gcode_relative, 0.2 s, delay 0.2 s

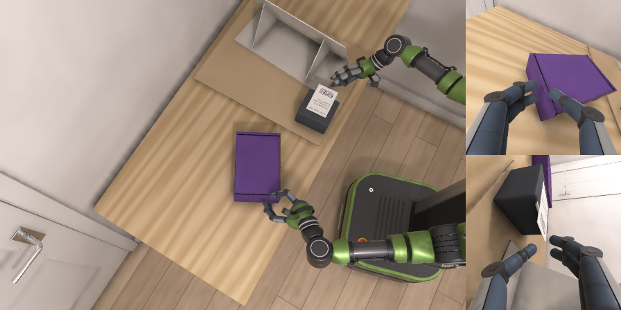R 512 -290 890, 79 59 -17, 14 10 99, 20, tips 0 -19 145, 12 18 147, -12 18 147. L 637 209 903, 78 -30 -55, -18 -95 26, 18, tips 0 18 145, 12 -17 146, -12 -16 146. Base. Camera 679 510 2144, 9 -32 -94, -96 -26 0

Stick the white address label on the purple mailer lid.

T1 G91 G1 X2.5 Y10.6 Z-0.8 A0.0 B0.0 C0.0 S20.0
T2 G91 G1 X0.0 Y0.0 Z0.0 A0.0 B0.0 C0.0 S17.8
